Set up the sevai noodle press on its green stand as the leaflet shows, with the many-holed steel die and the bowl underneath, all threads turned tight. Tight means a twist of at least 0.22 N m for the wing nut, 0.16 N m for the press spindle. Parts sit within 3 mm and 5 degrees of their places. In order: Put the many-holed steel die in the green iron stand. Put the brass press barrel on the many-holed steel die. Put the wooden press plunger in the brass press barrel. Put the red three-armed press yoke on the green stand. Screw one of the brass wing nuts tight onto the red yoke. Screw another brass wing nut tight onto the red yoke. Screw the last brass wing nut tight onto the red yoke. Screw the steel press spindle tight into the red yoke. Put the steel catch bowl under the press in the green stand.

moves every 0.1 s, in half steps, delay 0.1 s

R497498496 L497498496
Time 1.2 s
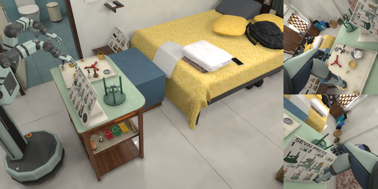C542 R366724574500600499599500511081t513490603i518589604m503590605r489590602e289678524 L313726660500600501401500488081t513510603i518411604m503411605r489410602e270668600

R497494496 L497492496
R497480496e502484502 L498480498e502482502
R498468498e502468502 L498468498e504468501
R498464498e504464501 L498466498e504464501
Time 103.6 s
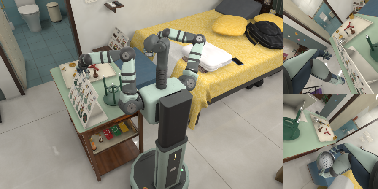C542 R504730623500600499417500556058t514503605i520573605m506574605r491537547e593679581 L394722540500600500571500429072t512503605i520418606m505418605r492466555e479660509

B500554580
B500551575
B500548569
Rt500522498i499488499m500490499 B501543562
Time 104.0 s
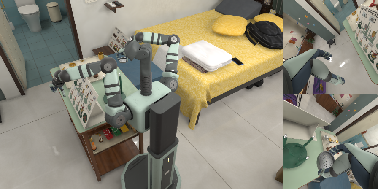C542 R455730601500600500407500536058t514503605i520573605m506574605r491537547e551679581 L367722496500600500585500447072t512503605i520418606m505418605r492466555e457660484

B501538555
B501532547
B501526538
B501520529
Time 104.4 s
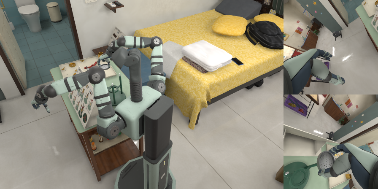C542 R426730580500600500402500521058t513503605i520573605m505574605r491537547e522679575 L354722463500600500592500461072t512503605i520418606m505418605r492466555e444660464

B500513519
B500506509
hold
hold
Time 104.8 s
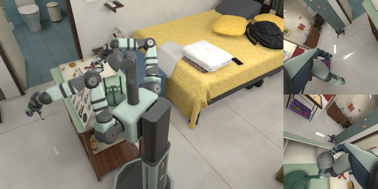C542 R418730573500600500401500516058t513503605i520573605m505574605r491537547e511679571 L352722452500600500594500465072t512503605i520418606m505418605r492466555e441660456

hold
hold
hold
hold
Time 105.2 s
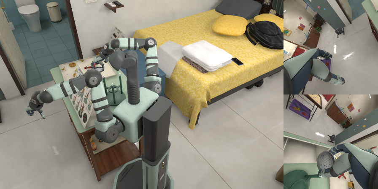C542 R418730574500600499401500516058t513503605i520573605m505574605r491537547e511679572 L352722453500600500594500465072t512503605i520418606m505418605r492466555e441660456

hold
hold
R521496512500504500500
R540498527500510500500
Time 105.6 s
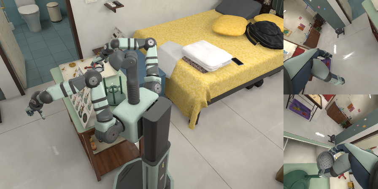C542 R418730574500600500401500516058t513503605i520573605m505574605r491537547e511679571 L352722453500600500594500465072t512503605i520418606m505418605r492466555e441660456

R559528541500514500500
R568568545500514500500
R562600543500514500500
R548614535500512500500
